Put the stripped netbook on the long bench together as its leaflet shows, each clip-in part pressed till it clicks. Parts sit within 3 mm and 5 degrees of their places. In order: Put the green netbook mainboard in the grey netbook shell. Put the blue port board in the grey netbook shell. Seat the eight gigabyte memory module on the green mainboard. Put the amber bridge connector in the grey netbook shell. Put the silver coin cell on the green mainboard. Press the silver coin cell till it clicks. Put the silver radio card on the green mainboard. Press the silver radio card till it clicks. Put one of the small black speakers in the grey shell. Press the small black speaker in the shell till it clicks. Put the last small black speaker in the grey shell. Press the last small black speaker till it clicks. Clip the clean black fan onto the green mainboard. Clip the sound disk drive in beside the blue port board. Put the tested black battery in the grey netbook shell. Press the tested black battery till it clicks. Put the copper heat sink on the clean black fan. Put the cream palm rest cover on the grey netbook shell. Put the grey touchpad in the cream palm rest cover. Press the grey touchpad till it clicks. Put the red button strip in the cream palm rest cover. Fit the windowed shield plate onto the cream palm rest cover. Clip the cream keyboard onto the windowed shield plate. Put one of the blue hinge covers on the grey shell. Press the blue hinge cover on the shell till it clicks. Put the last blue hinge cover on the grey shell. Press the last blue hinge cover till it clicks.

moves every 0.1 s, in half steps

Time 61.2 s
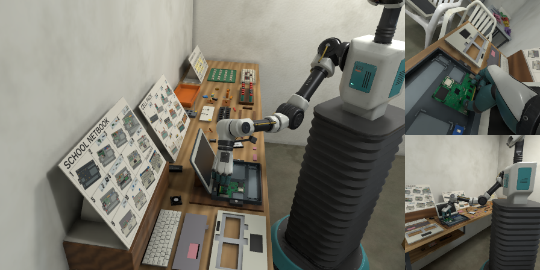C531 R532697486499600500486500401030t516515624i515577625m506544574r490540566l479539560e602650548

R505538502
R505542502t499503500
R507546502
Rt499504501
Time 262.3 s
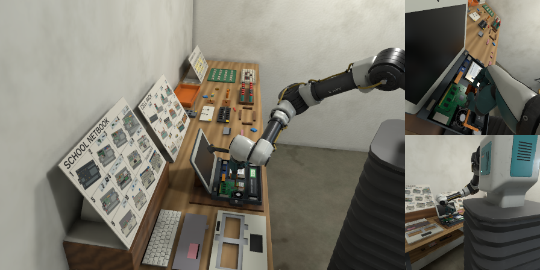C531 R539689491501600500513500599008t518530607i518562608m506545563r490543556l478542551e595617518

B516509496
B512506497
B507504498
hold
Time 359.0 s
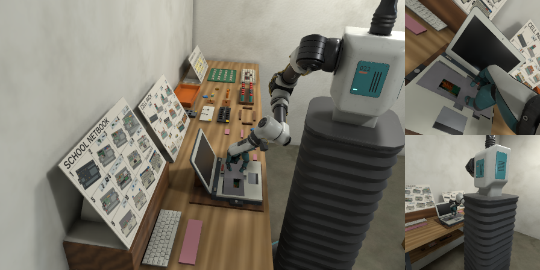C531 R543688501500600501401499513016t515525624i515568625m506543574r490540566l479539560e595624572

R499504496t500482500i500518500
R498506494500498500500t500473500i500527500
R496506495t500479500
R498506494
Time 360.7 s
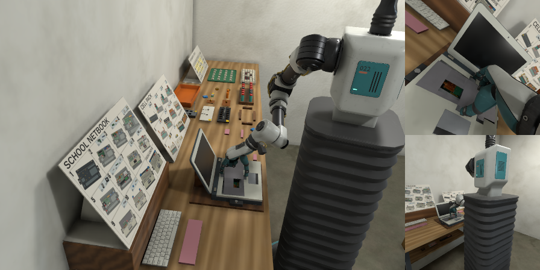C531 R541692501499600500401499512057t515497624i515596625m506543574r490540566l479539560e594625571

R500508496
R501504497
hold
R502500499
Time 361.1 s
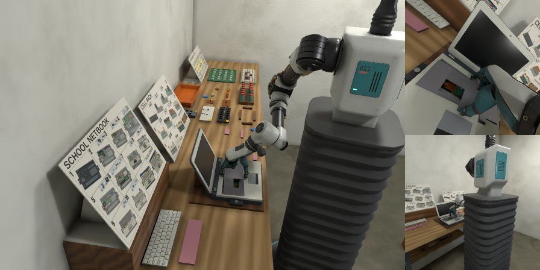C531 R541694501499600499401499512058t515497624i515596625m506543574r490540566l479539560e594626571

R501500497
hold
R501500497501498502500
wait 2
Rt499501500
Rt500505500i500495500
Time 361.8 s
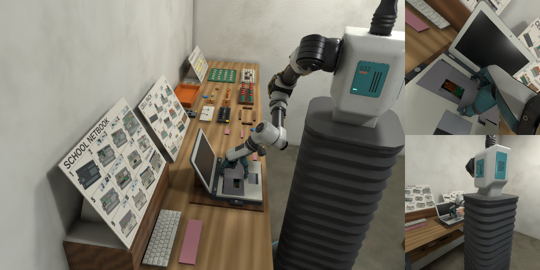C531 R541694500499600499401499511058t515497624i515596625m506543574r490540566l479539560e594626571

R501502497
R501504497t500506500i500495500
Rt500507500i500497500
R500506500t500504501i500499500
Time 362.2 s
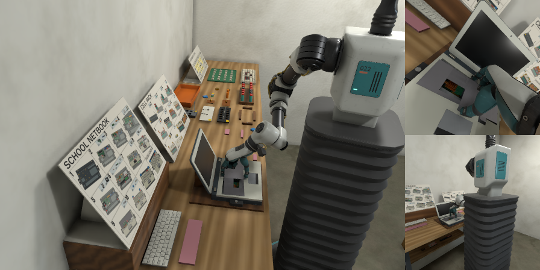C531 R541694500500600499401500511054t515498624i515590625m506543574r490540566l479539560e594626571

R500508500t500509501i500494500m500500499r500500499l500500499
Rt500513501i500491500m500500497r500500497l501500497
Rt500513501i500493500
Rt500513501i500495500m500500497r500500497l501500497
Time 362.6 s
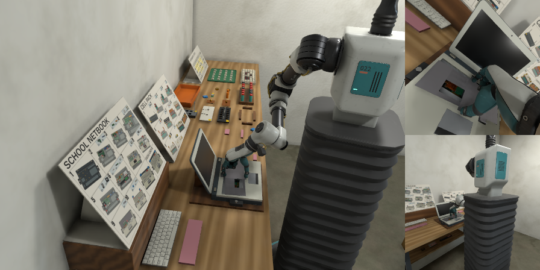C531 R541694500500600499401500511049t515499624i515583625m506544572r490540563l479539557e594625571

Rt501507501i500507500m500500503r500500502l500500502
Rt501508501i500508500m500500503r500500502
Rt501509501i500509500
Rt501511501i500502500r500500502l500500501
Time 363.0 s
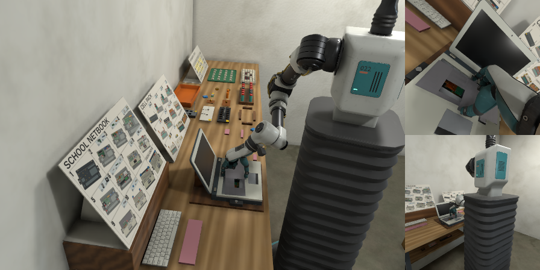C531 R541694500501600499401501511053t515498624i515590626m506543574r490540565l479539559e593625571

R500506500t501512501i500499500
R499496498501500504500t501514501i500498500
R501484497501500502500t501515500i500498500
R500476496501498502500t501514500
R503472497t500502500
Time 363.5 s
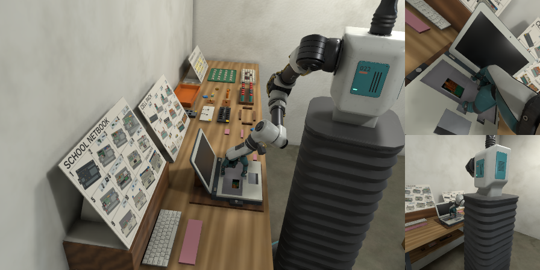C531 R541692500501600499401501510038t516513624i515589626m506543574r490540566l479539559e593625571

R503480497t499494500
Rt499492500
R501496497
Rt500497500
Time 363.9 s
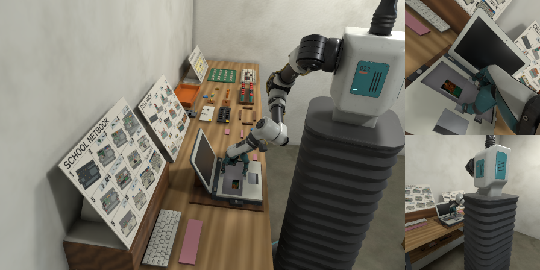C531 R541690500500600499400500510045t515506624i515589626m506543574r490540566l479539559e592624572

hold
R501498491t500512500i500489500
R501498478500502500500t500512500
R500500466t500511500i500489500
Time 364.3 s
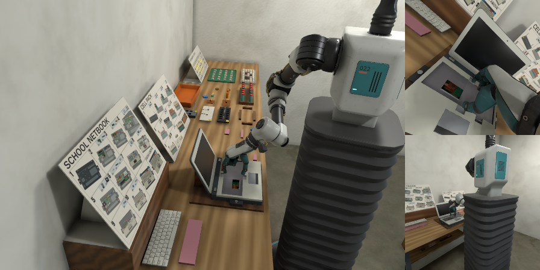C531 R541690499500600499401500510033t515514625i515580626m506543574r490540566l479539559e593625571

R500500460t500499500i500499500
R500500460t500503499i500494499m500500499r500500499l500500499
R500500460t500502500i500496500m500500501r499500500l500500501
R500500460t500504500i500496500
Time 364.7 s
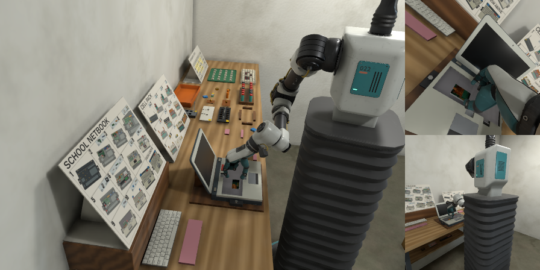C531 R541690492500600499401500511026t515518624i515574625m506543574r490540566l479539559e597633563

R500500460t500500501i500499500m500500501l500500501
R501500461t500505499i500494499m500500499r500500499l500500499
R502500461501500502500t500502500i500499500m500500499r501500500l501500500
R502500459t500505499i500496499l501500499
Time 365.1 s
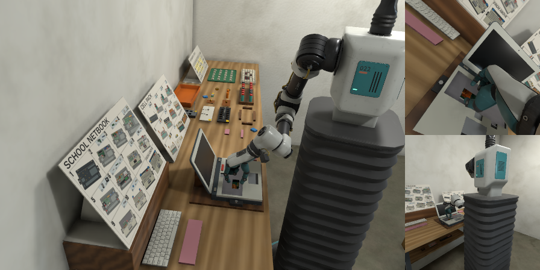C531 R541691485500600499401500511020t515521624i515570625m506543574r490540566l479539559e601640555

R500500460t500500501i500502500m500500501l501500500
R499502462
R501506468t500499500
R502506476
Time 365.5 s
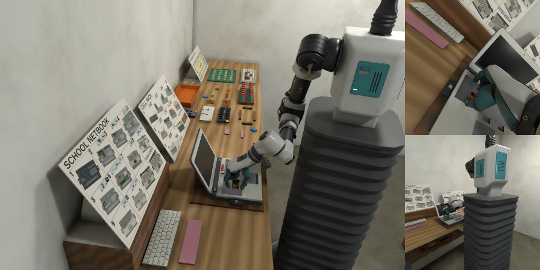C531 R540692478499600500401499511021t515522625i515572625m506543575r491540566l479539559e604645546

hold
hold
R501498497
hold
R501498497503500501500
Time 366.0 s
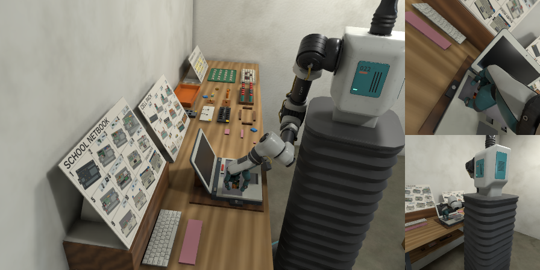C531 R540692477499600499401499511021t515522624i515572625m506543575r491540566l479539559e605645545

R501502497
R501504497503502501500
R501506497
R501506497
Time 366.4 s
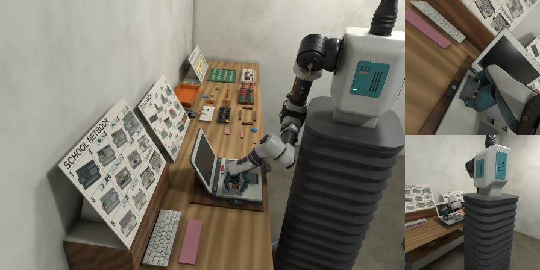C531 R540693477499600501401499512021t515522624i515572625m506543575r491540566l479539559e605646544

R501506497
R501498497
hold
hold
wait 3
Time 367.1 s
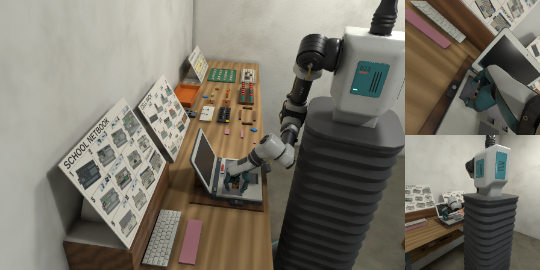C531 R540693477499600501401499512021t515521624i515572625m506543575r491540566l479539559e605646543

R502478499t500497500i500503500
R501454497t500483500i500515500
R501420497t500476500i500522500
R499396496t500482500i500518500
